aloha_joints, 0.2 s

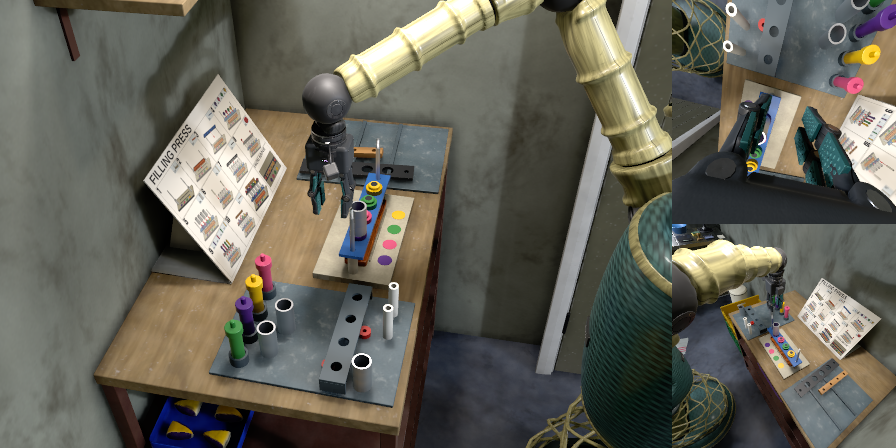R joints 150 16 37 95 -30 -71 -51, 714 -62 230, -1 1 -100, 100 0 -1, 43. Torso joints 475. Camera 405 997 1140, 21 -72 -66, -97 -25 -3
[2.625, 0.281, 0.643, 1.661, -0.525, -1.239, -0.891, 0.38, 0.475]

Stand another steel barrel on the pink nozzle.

[2.575, 0.202, 0.666, 1.594, -0.506, -1.226, -0.869, 0.41, 0.475]
